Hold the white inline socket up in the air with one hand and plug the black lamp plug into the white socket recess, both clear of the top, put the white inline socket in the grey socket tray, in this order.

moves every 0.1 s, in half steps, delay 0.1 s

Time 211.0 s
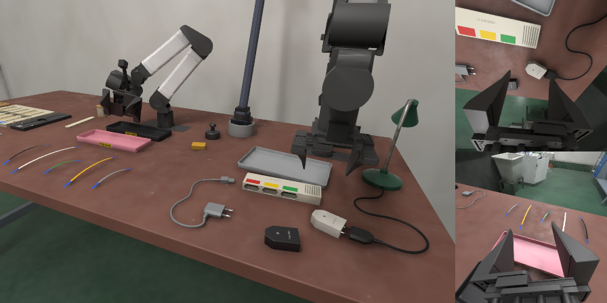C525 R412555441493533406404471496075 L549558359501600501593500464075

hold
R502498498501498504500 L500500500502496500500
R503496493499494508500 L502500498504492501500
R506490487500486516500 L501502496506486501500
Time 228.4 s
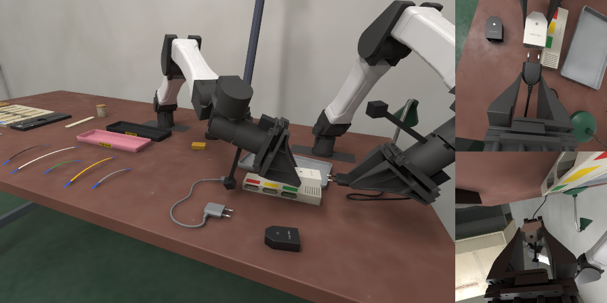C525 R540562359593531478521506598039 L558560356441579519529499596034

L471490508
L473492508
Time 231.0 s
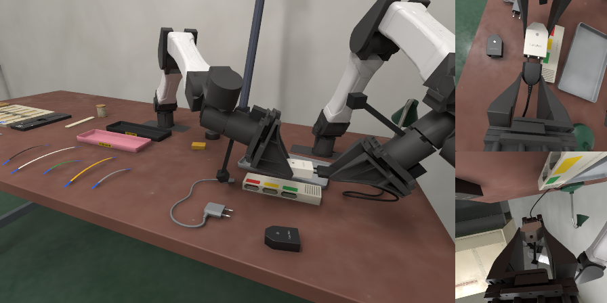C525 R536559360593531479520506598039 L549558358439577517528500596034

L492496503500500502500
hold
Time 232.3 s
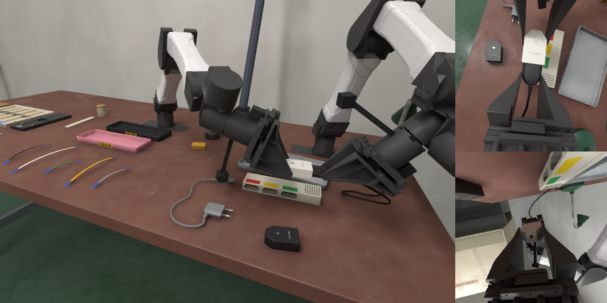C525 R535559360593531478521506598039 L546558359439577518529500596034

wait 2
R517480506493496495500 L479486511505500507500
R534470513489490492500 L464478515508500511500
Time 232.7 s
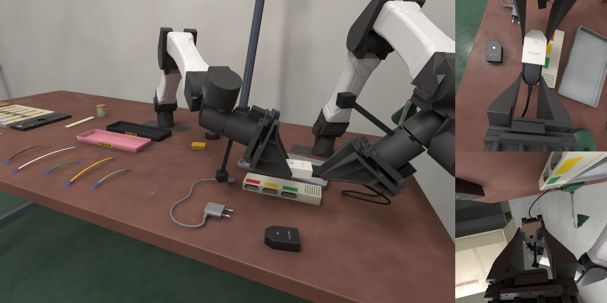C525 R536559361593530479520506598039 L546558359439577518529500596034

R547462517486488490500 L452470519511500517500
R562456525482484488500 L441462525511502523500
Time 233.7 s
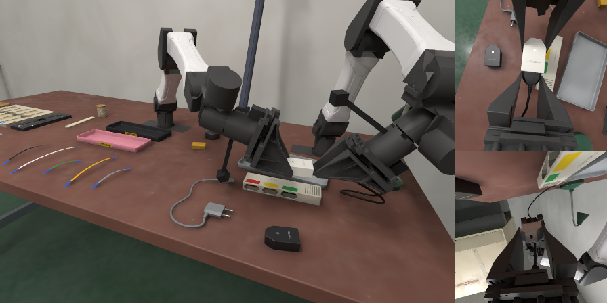C525 R537558361594529480519506598039 L543557360438576519528499596034

hold
R632422574 L403424544523504549500
R619430566467466481500 L411430539521504543500
R603438556471472484500 L420438534516504540500
R590446546476476485500 L429446527513504534500
R576454535478480489500 L438454521511504531500
R563458529480482491500 L448462518508502525500
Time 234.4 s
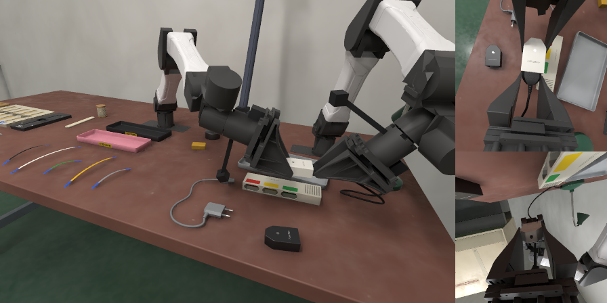C525 R537558361593529480520506598039 L543558360438577519529499596034

R550464521483486492500 L459470512505502521500
R537470515487490494500 L469478509504502516500
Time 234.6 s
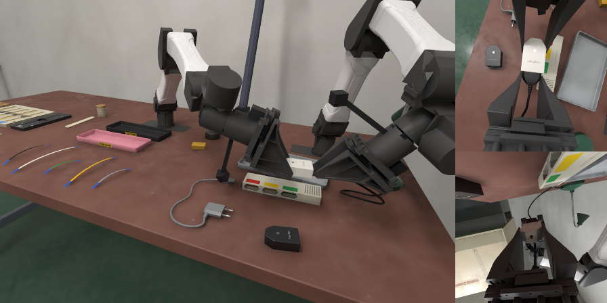C525 R537558361593530479520506598039 L543558359439577518529500596034

R522478509491494495500 L479484505503502510500
R507486503494498499500 L488490502501500506500
R493492495496500501500 L498498498498500500500
R480500489500504502500 L509506493497500496500
R467504485503508504500 L519512491495498493500
R470504488 L519512491495498491500
R474504490503506504500 L515510494497500492500
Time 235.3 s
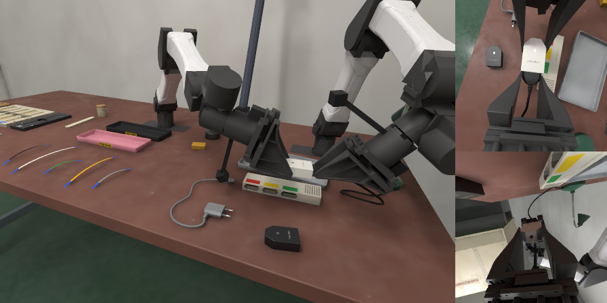C525 R535558360593530478521506597039 L544558359439578517528501596034

R489496494500502502500 L506506499499500496500
R502486500498498498500 L495500505502500500500
R506484499496498499500 L495500505502500502500
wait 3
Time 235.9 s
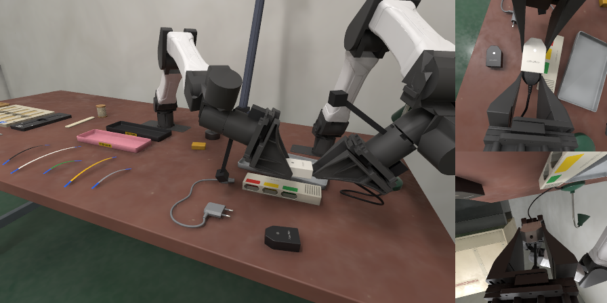C525 R536558360593530478521506598039 L543558359439577518528500596034

R504486497496498499527 L496500503502500500500
hold
hold
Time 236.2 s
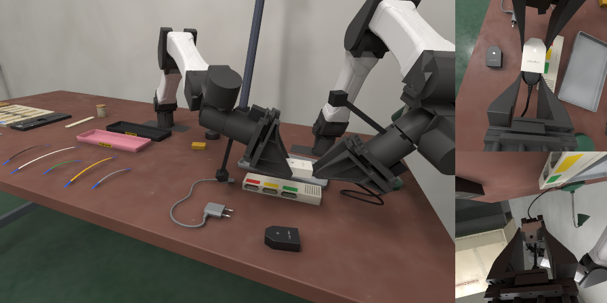C525 R536558360593531479521506598052 L543558359439577518528500596034

L498500502
R494492499
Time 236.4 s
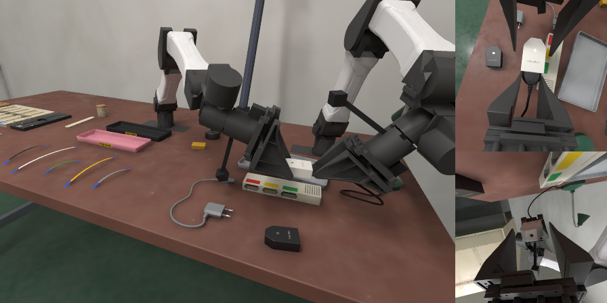C525 R536558360593530478521507598066 L543558359439577518528500596034

R480492501
R457494508
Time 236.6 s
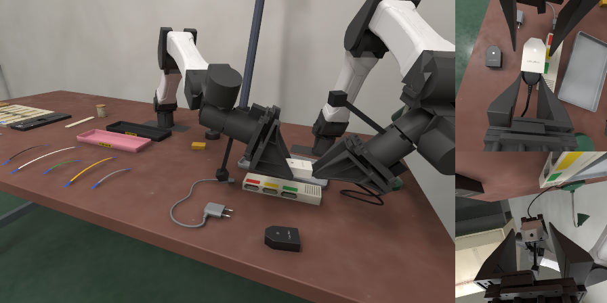C525 R535558360593530478521507598066 L543558359439577518528500596034

R425496515500500500500
R400494521501500506500 L497500510500502500500
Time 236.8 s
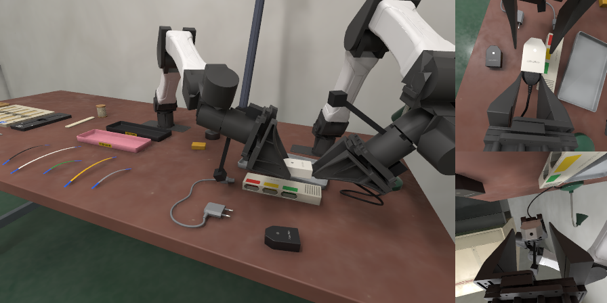C525 R531558361593530479520507598066 L543558359439577518528500596034

R389490526502500514500 L496502525500504498500
R389486528503500520500 L493504552498506498500
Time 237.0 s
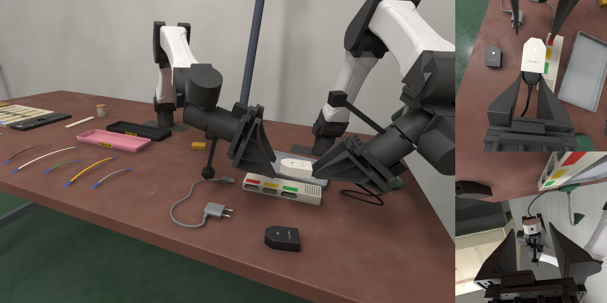C525 R525558362593531479520507598066 L543558360439577518529500596034

R395484528504500526500 L492508580495510497500
R408486522503500524500 L491510606495512497500
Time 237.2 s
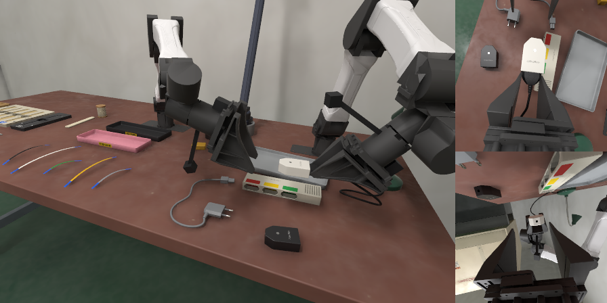C525 R512557364590538479520508598066 L542559365440578519531500595034

R429490514503500520500 L491514621497514494500
R453492507502500512500 L491516629497514494500
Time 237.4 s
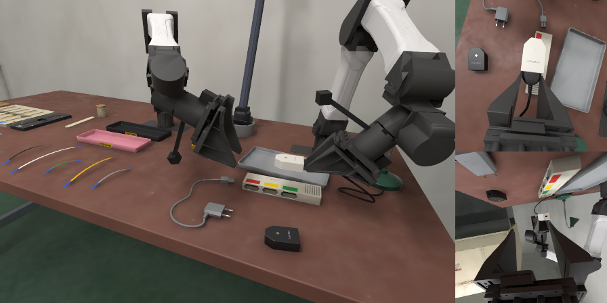C525 R506556366587544479519508598066 L542560372442579520533501594034

R474490502 L491518631497514494500
L492520626499512494500
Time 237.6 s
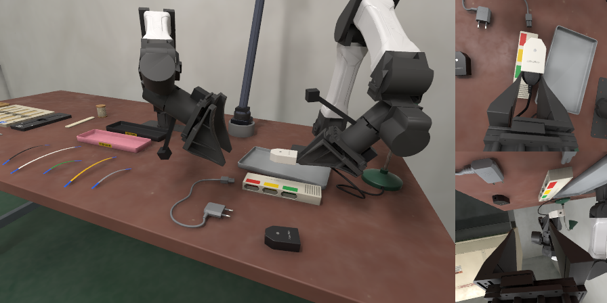C525 R502557367586548480519507598066 L541562382444580522537501593034

L493524620499512494500
L495536606499510494500
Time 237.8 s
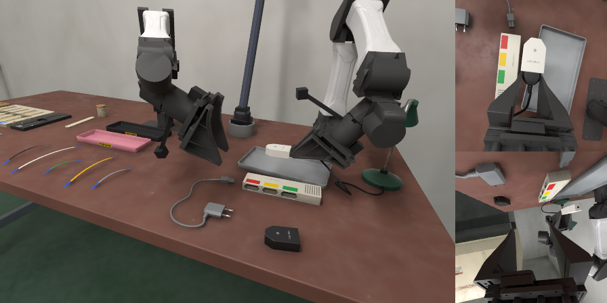C525 R501557367585549481519506598066 L540564396447582524542500591034

L496550583499508496500
L498560555
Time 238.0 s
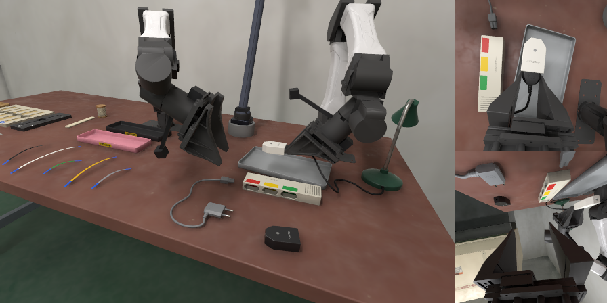C525 R501557367585549481519506598066 L540566403449582525544500590034

L500564528
L502556512
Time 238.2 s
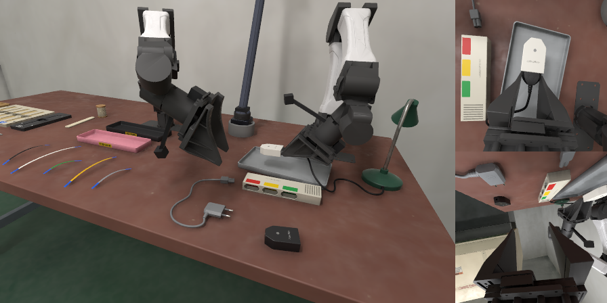C525 R501557367585549481519506598066 L539571408450583526546500589034

L501546506502502500500
L501530506
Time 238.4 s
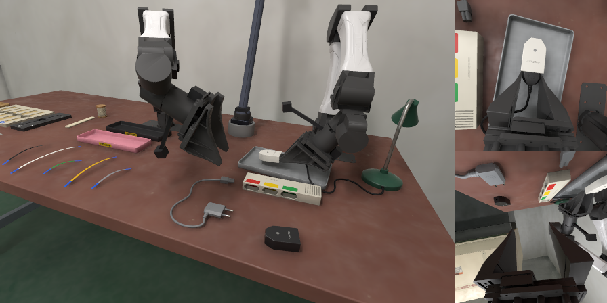C525 R501557367585549481519506598066 L540577409450583525546500589034

L501516504
L501510504502500498500
